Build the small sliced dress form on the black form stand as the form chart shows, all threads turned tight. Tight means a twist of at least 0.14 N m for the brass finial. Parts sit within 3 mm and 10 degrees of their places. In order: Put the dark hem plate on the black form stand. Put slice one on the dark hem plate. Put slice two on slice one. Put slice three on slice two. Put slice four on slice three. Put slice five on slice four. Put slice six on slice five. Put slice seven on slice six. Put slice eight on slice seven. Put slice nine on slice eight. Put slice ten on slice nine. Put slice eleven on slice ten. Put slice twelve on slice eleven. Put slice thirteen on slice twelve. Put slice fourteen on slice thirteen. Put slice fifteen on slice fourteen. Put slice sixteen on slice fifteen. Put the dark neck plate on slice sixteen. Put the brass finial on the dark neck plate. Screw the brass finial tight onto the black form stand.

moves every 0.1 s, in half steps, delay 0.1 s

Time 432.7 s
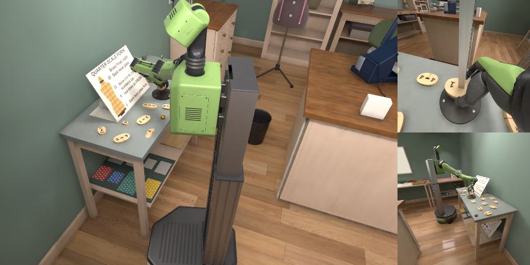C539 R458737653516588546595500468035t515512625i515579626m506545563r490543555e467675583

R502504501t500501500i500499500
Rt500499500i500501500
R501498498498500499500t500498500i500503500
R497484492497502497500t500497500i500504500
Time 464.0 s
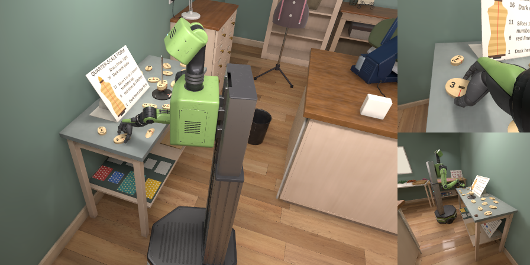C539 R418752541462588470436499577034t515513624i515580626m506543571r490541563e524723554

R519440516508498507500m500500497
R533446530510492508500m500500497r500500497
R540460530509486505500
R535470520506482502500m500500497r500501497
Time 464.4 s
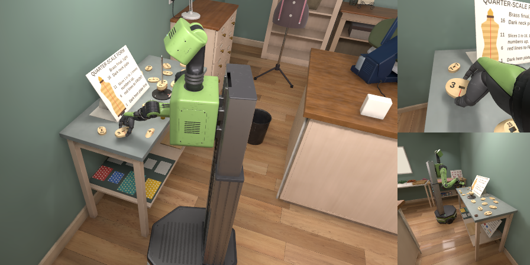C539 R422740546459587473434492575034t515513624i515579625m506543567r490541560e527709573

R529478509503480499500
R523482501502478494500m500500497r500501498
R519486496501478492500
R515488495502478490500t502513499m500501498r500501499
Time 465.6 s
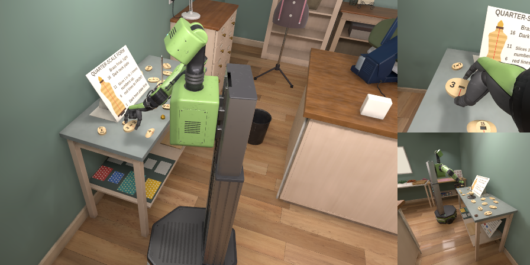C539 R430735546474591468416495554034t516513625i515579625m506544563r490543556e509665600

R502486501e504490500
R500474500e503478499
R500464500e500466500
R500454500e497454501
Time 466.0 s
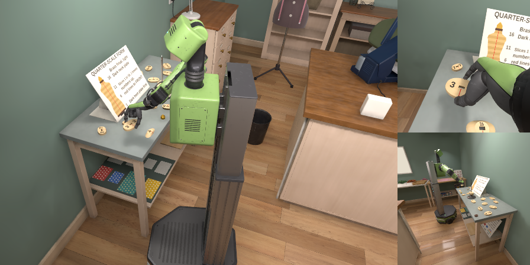C539 R430731546474591468416495554034t516513625i515579625m506544563r490543556e509660600

R500446500e490442503
R502440501e481432505
R502446501e489442502
R502450501e496450500
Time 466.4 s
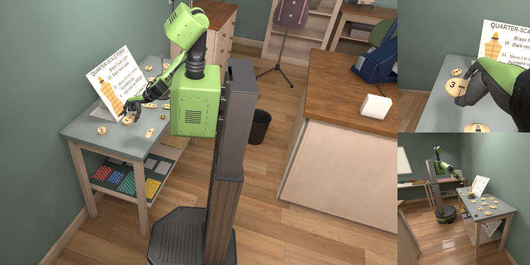C539 R430719546474591468417495555034t516513625i515579625m506544563r490543556e507647601

R502452501e502456501
R502448501e497450501
R501450503e497452501
R501450503e500452500
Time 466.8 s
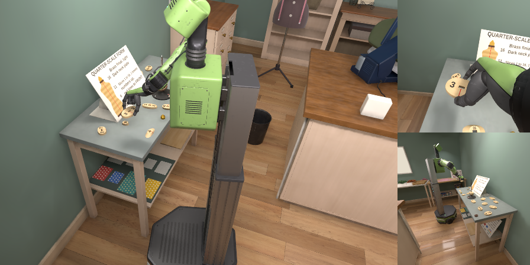C539 R430709546474591468417495555034t516513625i515579625m506544563r490543556e507637601

R501452503e503456499
R502452501e503456499
R502450501e500452500
R502452501e500454500
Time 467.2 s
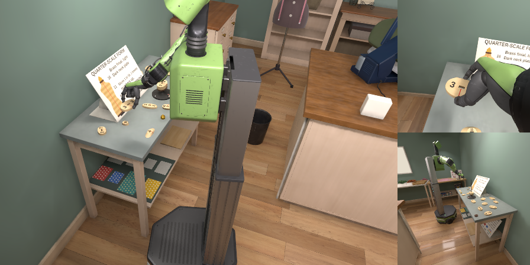C539 R430700546474591468416495555034t516513625i515579625m506544563r490543556e507627601

R502452501e500454500
R501450503e498452499
R501450503e497452501
R502450501e500452500
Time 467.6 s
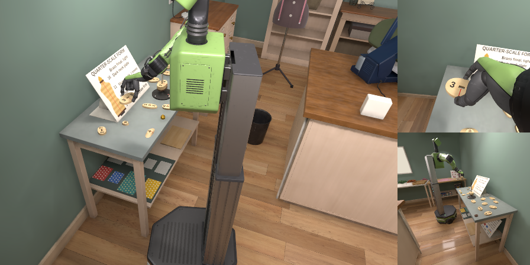C539 R430689546474591468417495555034t516513625i515579625m506544563r490543556e507617601

R502452501e503456499
R502458501e510464497
R501468503e521480495
R502478501e517488496
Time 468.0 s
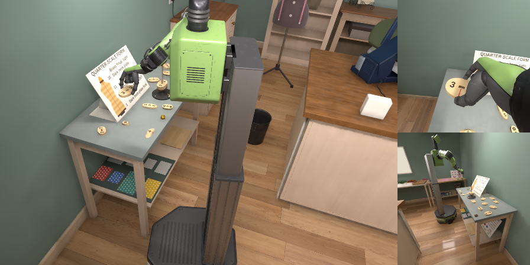C539 R430680546474591468416495554034t516513625i515579625m506544563r490543556e509610600

hold
hold
R498498499
hold
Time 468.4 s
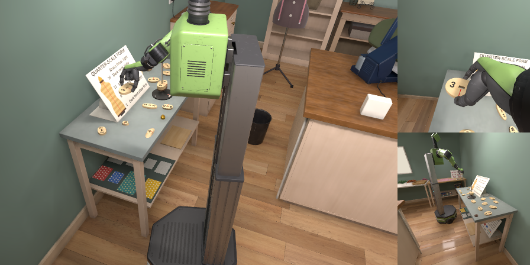C539 R430679547474591468416495554034t516513625i515579625m506544563r490543556e510609600

hold
hold
B500500503
B500500510
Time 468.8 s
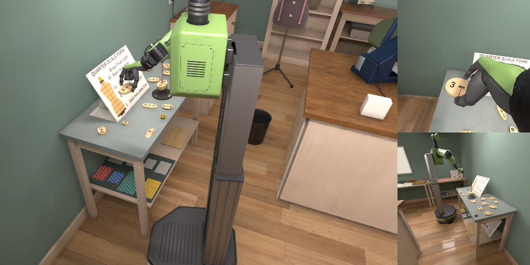C539 R430678546474591468416495554034t516513625i515579625m506544563r490543556e509609600

B500500519
B500500528
B500500536
B500500544
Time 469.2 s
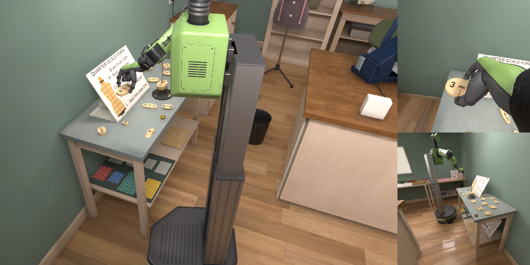C539 R426678541476591466413495549034t516513625i515579625m506544563r490543556e500609599

B500500551
B500500558
B500500563
B500500570
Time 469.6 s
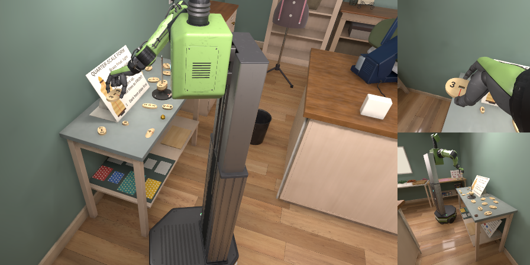C539 R417678526481591463407495536034t516513625i515579625m506544563r490543556e480609594

R499498497 B500500574
B500500579
B500500582
B500500585
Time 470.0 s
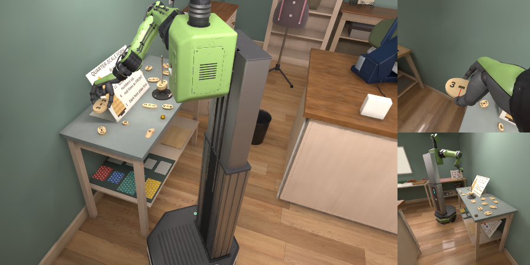C539 R408678503490591460401495515034t516513625i515579625m506544563r490543556e454608583

B500500587
B500500587
B500500587
B500500587
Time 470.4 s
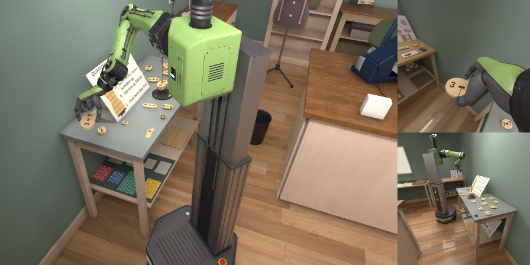C539 R404678475500591458401495490034t516513625i515579625m506544563r490543556e429608563

B500500585
B500500582
B500500578
B500500575
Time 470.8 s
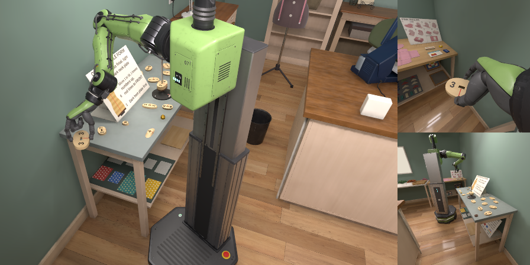C539 R407678447510591459406495466034t516513625i515579625m506544563r490543556e410608540

B500500570
B500500565
B500500557
B500500551
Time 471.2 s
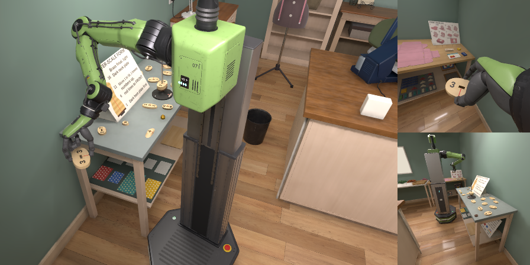C539 R414678425518591462414495448034t516513625i515579625m506544563r490543556e400608518

B500500543
B500500535
B500500527
R499500502 B500500519
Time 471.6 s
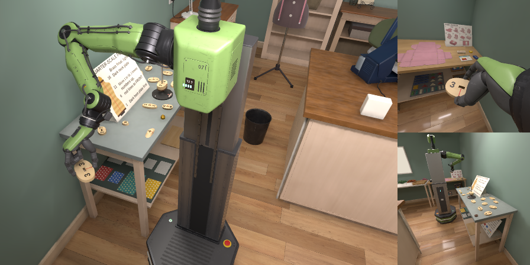C539 R421678413522591465421495439034t516513625i515579625m506544563r490543556e396608505

B500500510
B498500503
B493500500
B484500499
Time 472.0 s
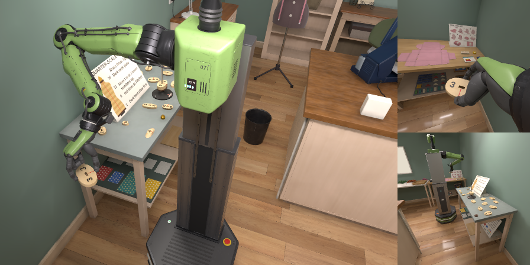C539 R422678411523591465423495437034t516513625i515579625m506544563r490543556e396608504

B474500499
B466500500
B458500500
B451500500
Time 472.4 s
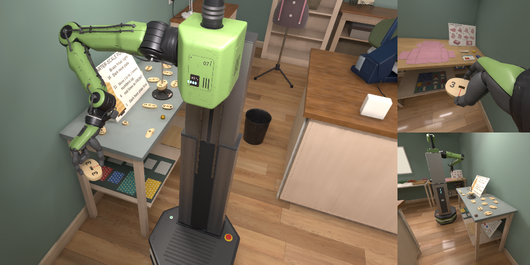C539 R426678422523591465423495437034t516513625i515579625m506544563r490543556e400608516

B444500500
B439500501
B435500501
B431500500
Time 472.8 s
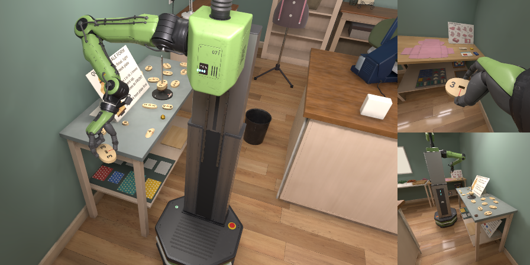C539 R434678444523591465423495437034t516513625i515579625m506544563r490543556e408608539

B427500500
B426500500
B426500501
B427500500
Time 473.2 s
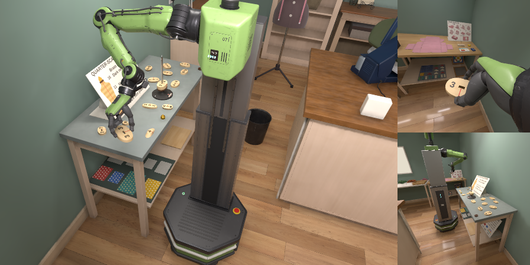C539 R444678473523591465423495437034t516513625i515579625m506544563r490543556e418608568

B429500500
B431500500
R500500500 B435500501
B439500501
